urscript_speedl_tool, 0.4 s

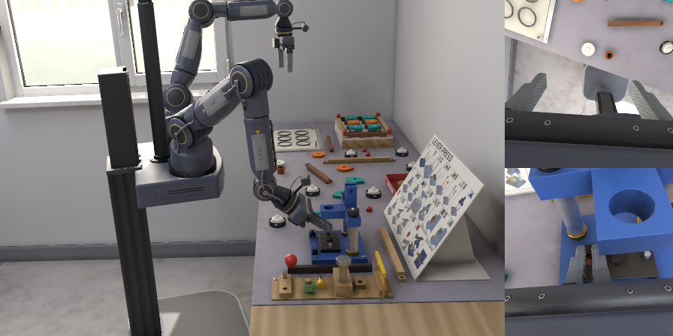R 184 714 1426, 79 61 0, -4 5 -100, 8. L 112 361 2140, 0 100 0, 23 0 -97, 110. Base. Camera 772, -2 34 94, 100 5 0

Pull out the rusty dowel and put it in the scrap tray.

speedl(in_tool([0.002, -0.002, -0.002, -0.01, -0.01, -0.02]), a=5) # right
rq_move(255) # right
speedl(in_tool([0.001, -0.001, 0.001, 0.00, 0.00, 0.00]), a=5) # left
rq_move(0) # left
set_base([0.000, 0.000, 0.000])
